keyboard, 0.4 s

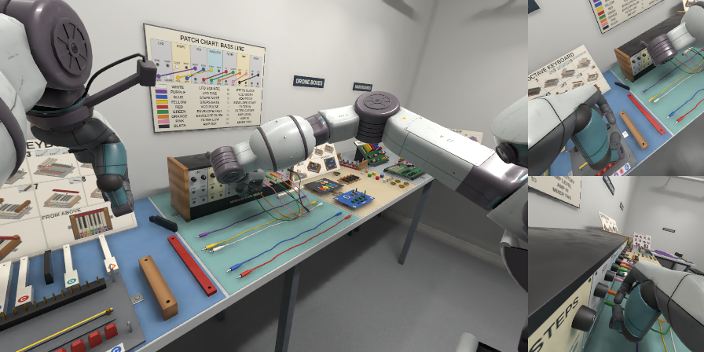R -27 389 808, -5 91 41, 74 -24 62, 0, tips 24 46 134, 27 68 137, 9 55 80. L -212 212 344, 25 96 -9, 49 -21 -85, 8, tips 24 -38 133, 26 -79 135, 9 -55 93. Base. Camera 450, 3 36 93, 100 -7 0

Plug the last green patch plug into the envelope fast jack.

R> a6 f1 w7 middle 0 1 -1 L> x1
